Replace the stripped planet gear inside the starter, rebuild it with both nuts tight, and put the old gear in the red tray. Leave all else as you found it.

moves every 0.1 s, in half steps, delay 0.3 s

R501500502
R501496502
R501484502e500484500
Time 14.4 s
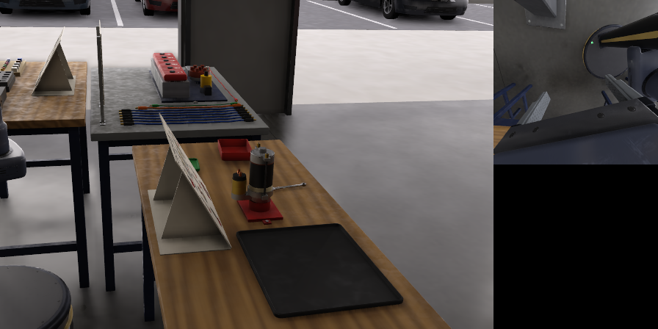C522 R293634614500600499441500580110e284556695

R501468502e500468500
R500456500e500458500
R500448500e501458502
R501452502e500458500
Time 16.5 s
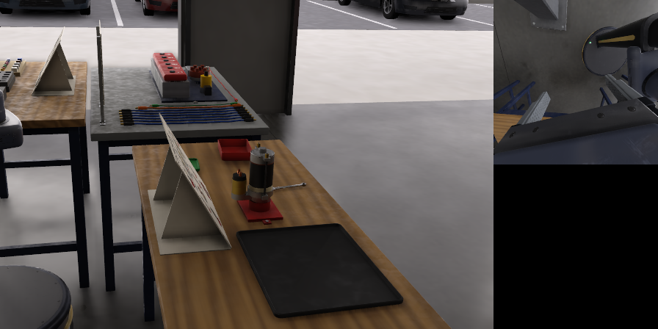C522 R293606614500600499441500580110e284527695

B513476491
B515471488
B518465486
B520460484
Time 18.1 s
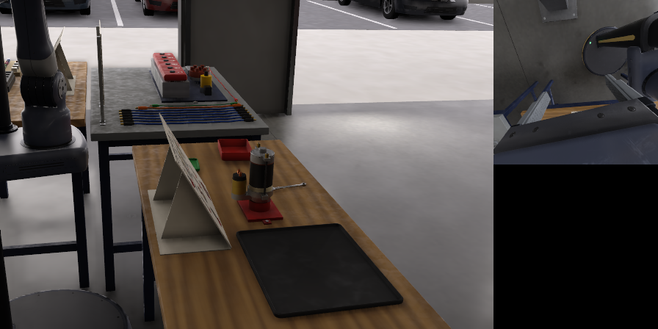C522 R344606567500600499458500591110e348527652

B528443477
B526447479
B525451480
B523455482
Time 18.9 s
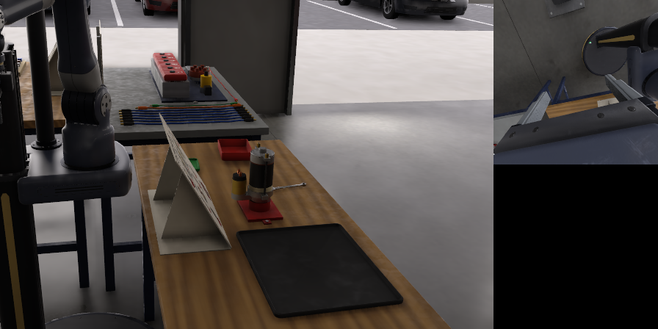C522 R371606532500600500471500596110e388527615

B508484493
B505490496
hold
hold
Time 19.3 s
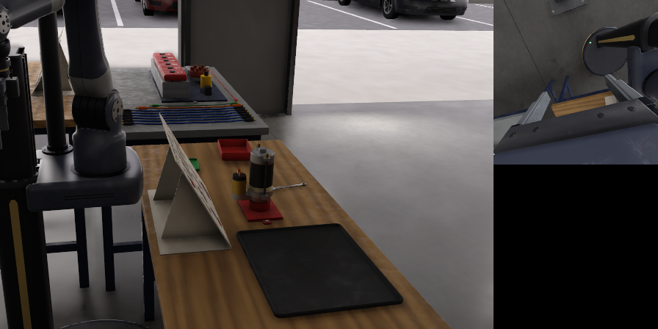C522 R377606523499600500474500597110e398527604

hold
hold
hold
R525502522500510500500
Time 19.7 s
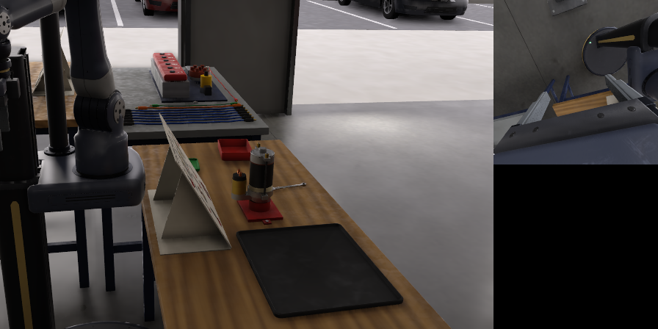C522 R378606522500600500475500597110e399527601

R548506544502520499500
R566508560500526500500
R576512567500530500500
R580512572500532500500
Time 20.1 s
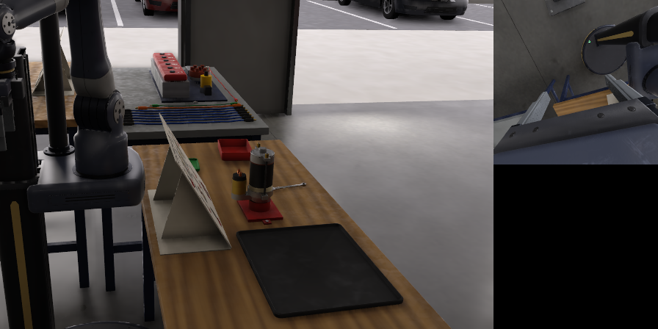C522 R381606525500600500480500598110e400527603

R583512573502534499500
R580510572502534499500
R580512572502534499500
R580512572500532500500
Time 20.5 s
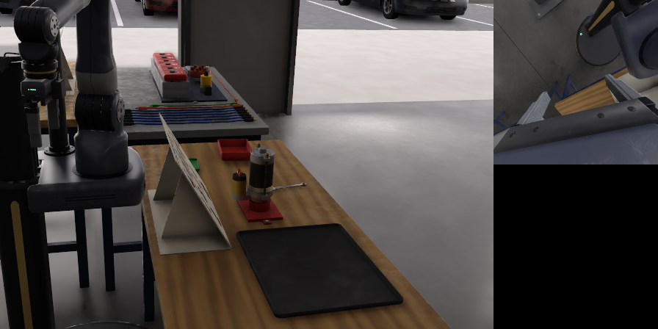C522 R398609539499600500503501600110e404525618

R580512572500532500500
R579512570502534499500
R579512570502534499500
R582512571502532499500
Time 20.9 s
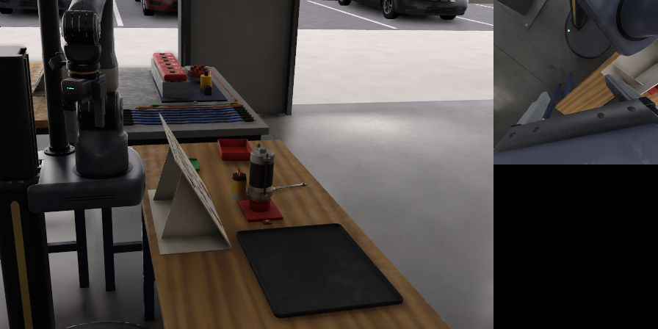C522 R415612555499600499528501596110e403526632

R582510571501532497500
R582512571501534497500
R582512571502534499500
R582512571502534499500
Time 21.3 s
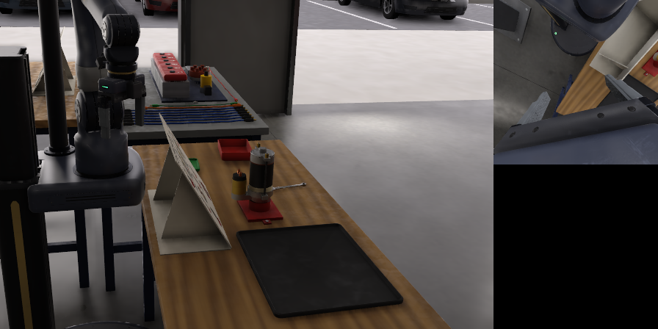C522 R430614568499600500548501588110e395527639

R581512569502532499500
R582512571500532500500
R584512570499534498500
R584512570501534497500
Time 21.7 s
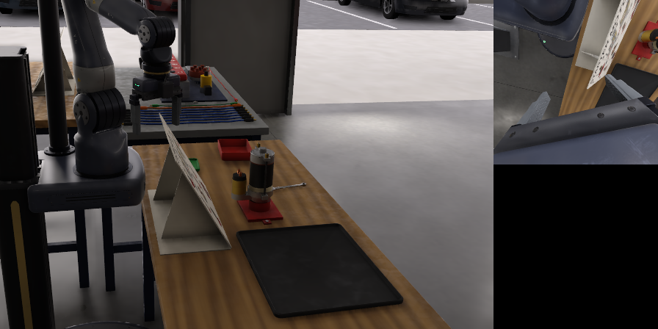C522 R450617586499600500571501570110e388527634

R585512572502534499500
R585512572502534499500
R584512570501532497500
R581512569501532497500
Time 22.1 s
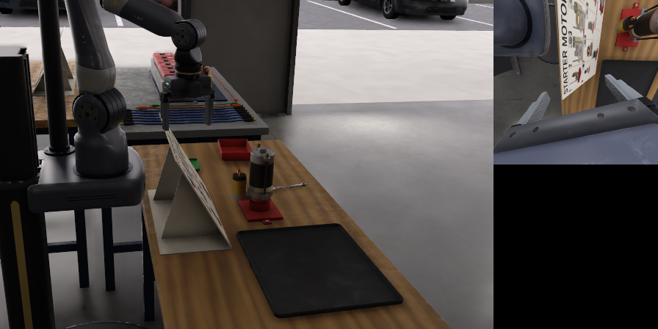C522 R468620601499600499587501550110e393526624

R584512570502534499500
R585514572502534499500
R582514571502532499500
R582512571501532497500
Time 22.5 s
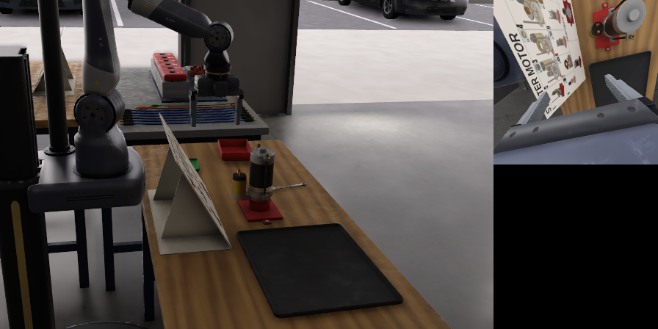C522 R485623617500600499596501527110e408525620

R582512571499534498500
R582512571500534500500
R581514569502532499500
R571512560502528499500
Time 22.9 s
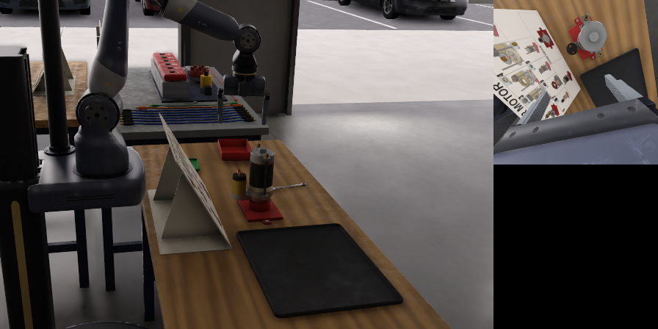C522 R503625632500600499600500502110e426528623

R557508549502522499500
R534504527501512497500
hold
hold
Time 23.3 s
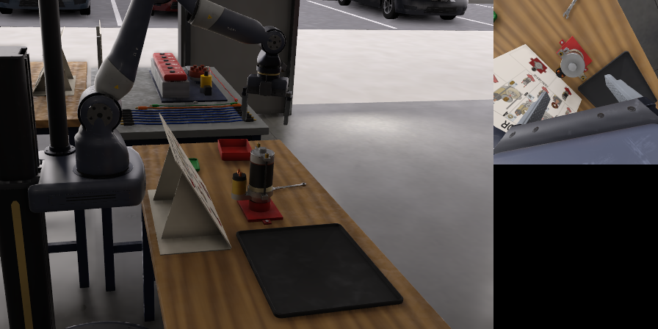C522 R519628646499600500598501479110e443534629

R498498496500500500500
R499500498
R499502498500500500460
R497514488500502500460
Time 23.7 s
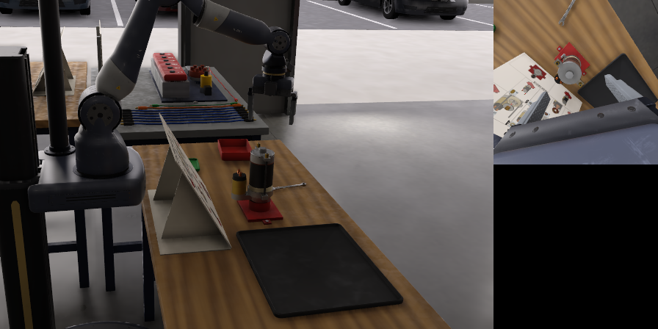C522 R522628649500600500597500476110e447536631

R495530478500504500460
R492546468500506500460
R493552464500506500460
R493548466500504500460
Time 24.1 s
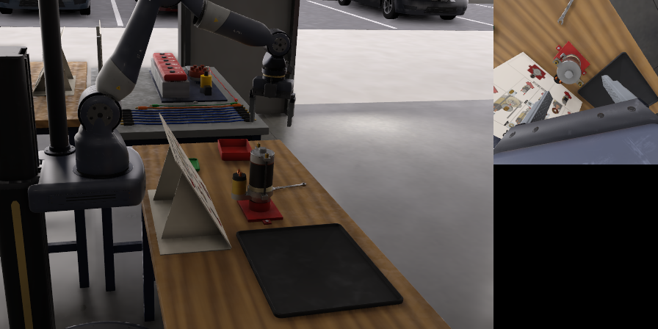C522 R522631647500600500597500474095e447536630

R495538474502504499460
R495520485500502500460
R498504495499500498465
hold
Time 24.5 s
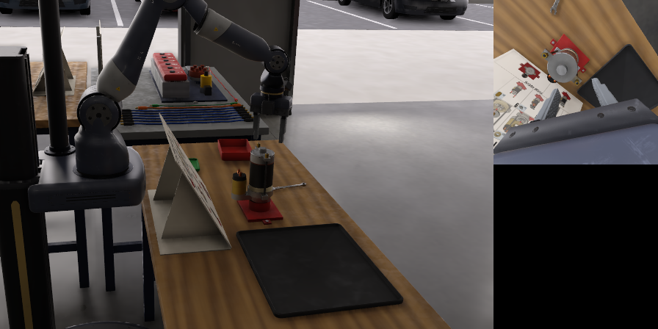C522 R521641640499600500596500471059e450538629

R497498499500500500500
R499500498
R499504498
R497520499
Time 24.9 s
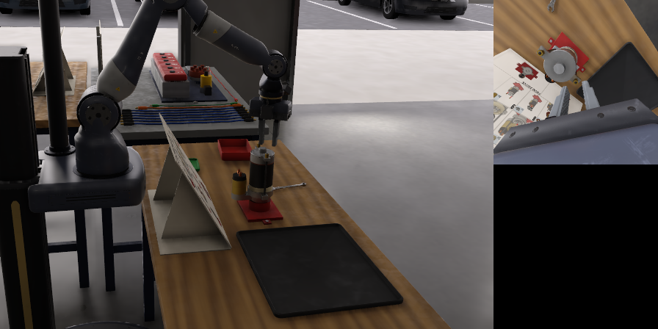C522 R520643639500600500596500470023e450538628

R497538497500498500500
R497540497
R499530498
R500514500
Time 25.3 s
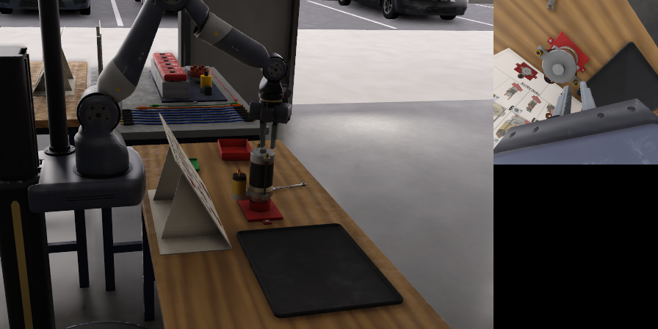C522 R520646639500600500596500471020e452539628

hold
hold
hold
hold
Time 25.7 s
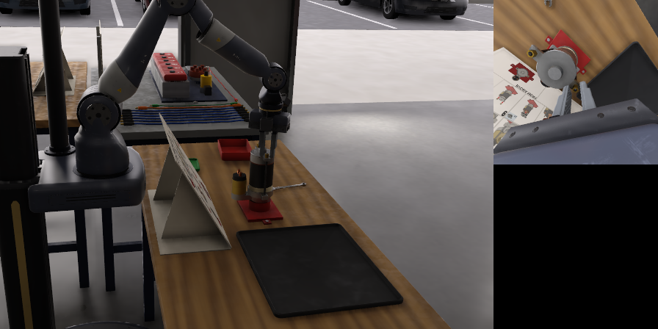C522 R520652639500600500596500471020e455541629

hold
R497498497
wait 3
R499498498500500500480
hold
hold
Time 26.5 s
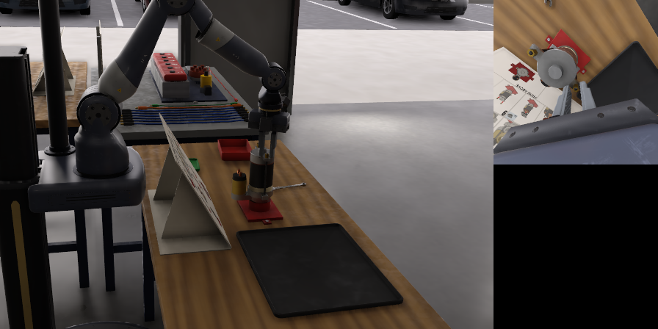C522 R520652639500600500596500471020e455541628

hold
hold
hold
R498500501500476500500
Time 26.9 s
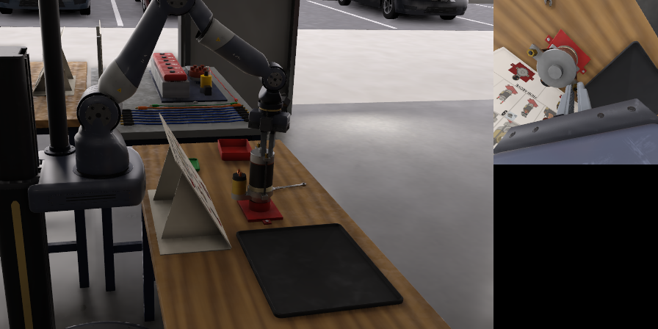C522 R520652639500600500596500471009e455541628

R498500501500436500500
R497500499502410499500
R497500499502400499500
R497500499501398502500
R497500499501400502500
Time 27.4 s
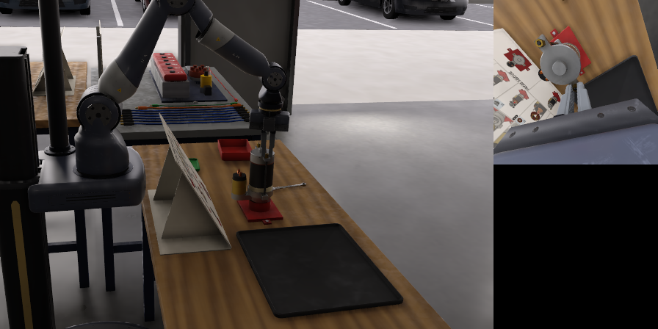C522 R520652639500600499600500502009e455541629

R497500499500400500500
R497500499500400500500
R496500500500400500500
R495500498501400502500
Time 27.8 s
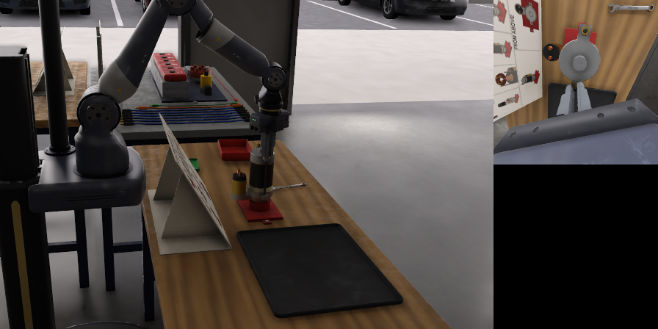C522 R520652639500600500571500571009e455541628

R495500498501400502500
R495500498501400502500
R497500497500398500500
R497500497500398500500
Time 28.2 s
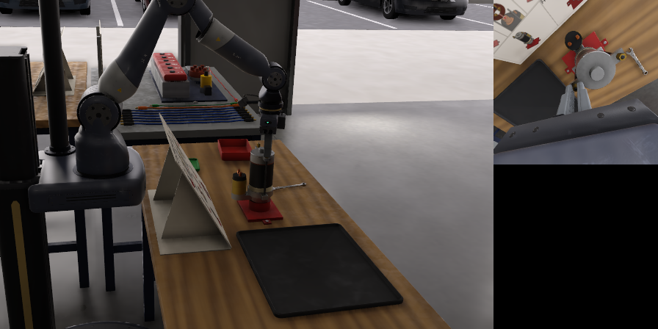C522 R520652639500600500503500600009e455540629

R496500495500400500500
R496500495500400500500
R496500495500400500500
R496500495500400500500
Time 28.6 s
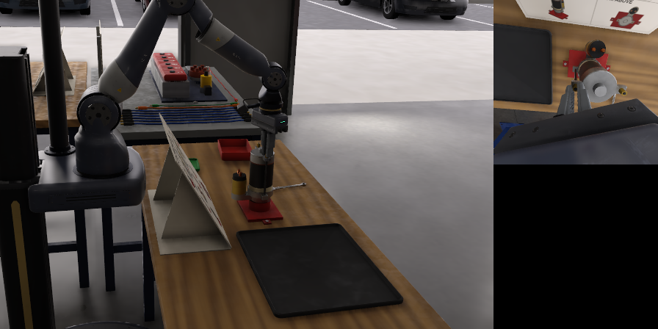C522 R520651639500600500433500574009e455540629

R498500495500400500500
R498500495500400500500
R498500495500398500500
R498500495500400500500
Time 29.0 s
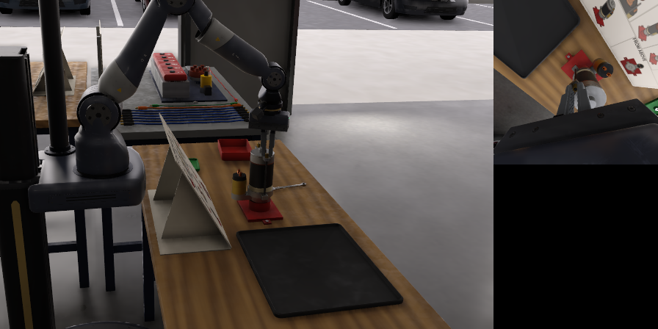C522 R520651639501600500400501508009e454540629

R498500496500400500500
R500500496499400498500
R500500496499398498500
R500500496500400500500
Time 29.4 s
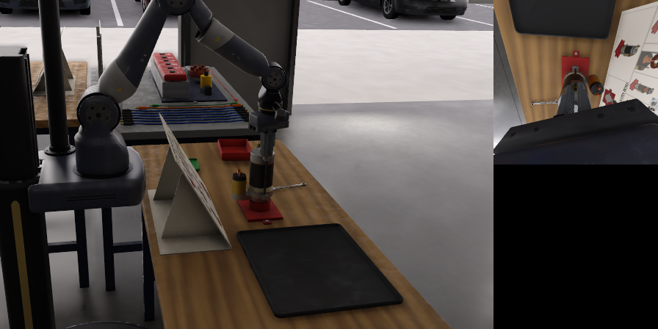C522 R520651639500600501422500437009e454540628

R500500496500424500500
R500500496500462500500
hold
hold
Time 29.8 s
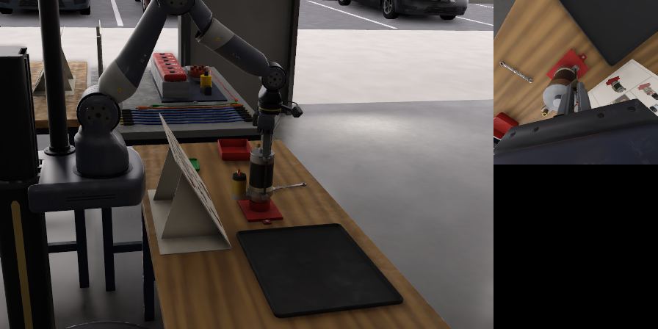C522 R520651639499600500485500401009e455540628

R499500498500500500500
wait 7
R499498498500500500510
R499498498500500500508
hold
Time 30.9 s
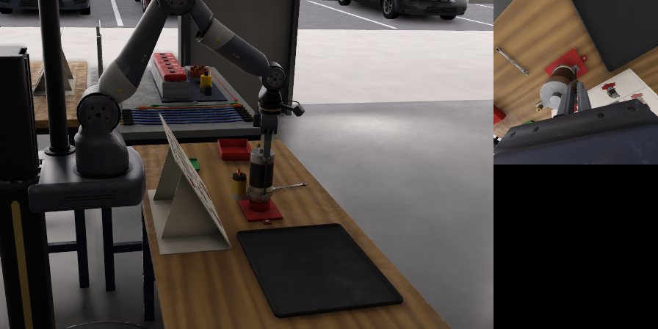C522 R520651639499600500495500400009e455541628

R499500498499528498500
R499500498499572498500
R499498498500600500500
R499498498498606501500
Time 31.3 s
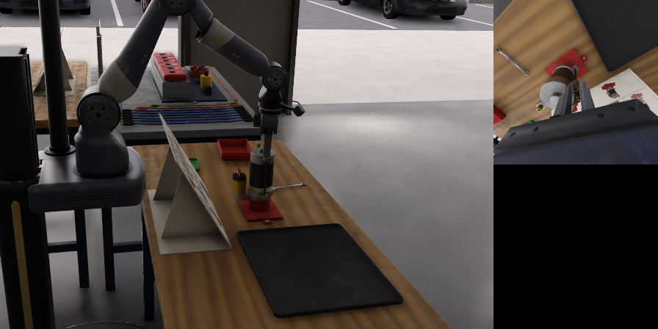C522 R520651639499600500495500400017e455541628

R499500498498606501500
R498500501500606500500
R498498501500606500500
R499498498498606501500
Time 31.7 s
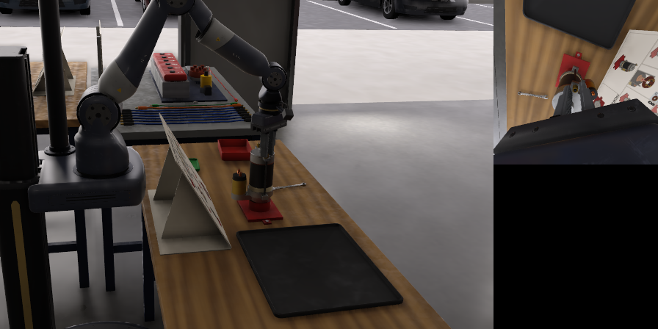C522 R520651638500600500428500431017e455540628

R499500498498606501500
R497500499500606500500
R497498499500606500500
R499498498498606501500
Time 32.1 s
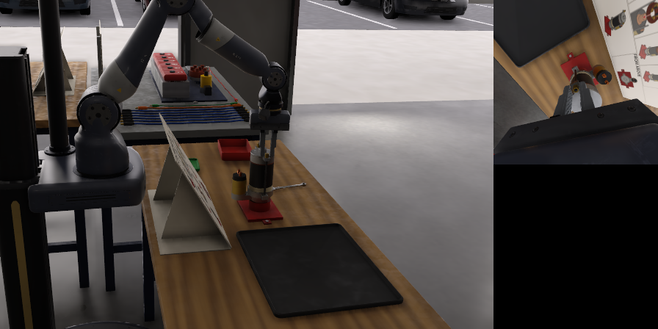C522 R520651639500600500400500494017e455540628

R500500500498606501500
R498500501500606500500
R497498499500606500500
R499498498498606501500
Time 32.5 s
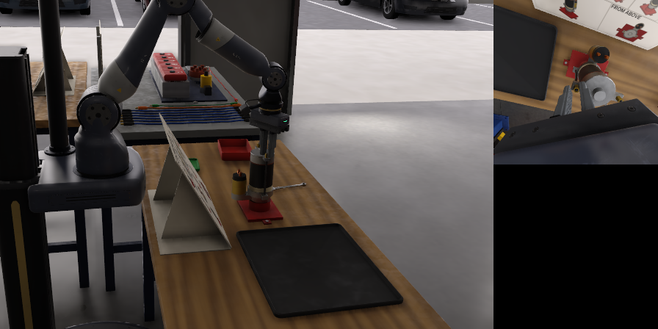C522 R520651638500600500434500575017e455540628

R499498498498608501500
R497500499500608500500
R497500499499606498500
R500498500499606498500
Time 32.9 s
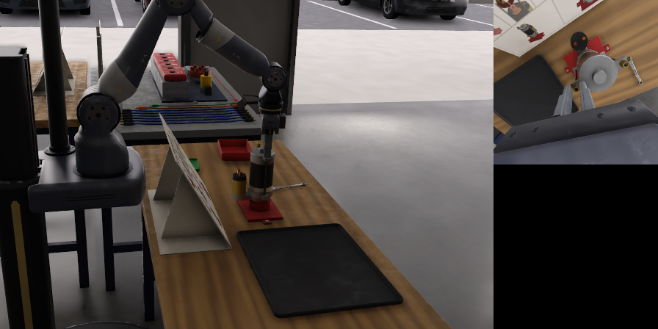C522 R520651639499600500508500600017e455541629

R500498500500606500500
R497498499500604500500
R497500499498608501500
R497500499500606500500
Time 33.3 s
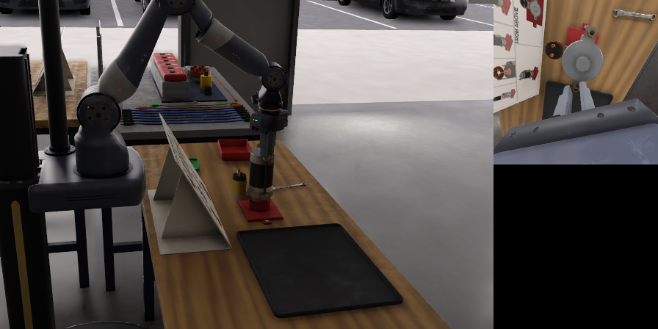C522 R520651639500600500577500563017e454540629

R499500498500608500500
R499498498500606500500
R500498500500578500500
R497498499500536500500
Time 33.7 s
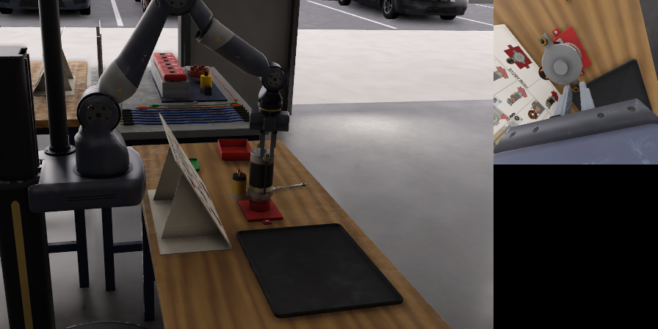C522 R520652639500600500599500488017e455540628

hold
hold
R500500500500498500483
hold
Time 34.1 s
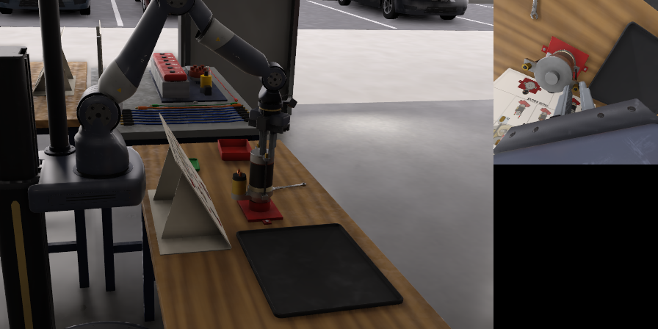C522 R520651639500600500583500445017e455540628

hold
hold
hold
R499498498500472500500
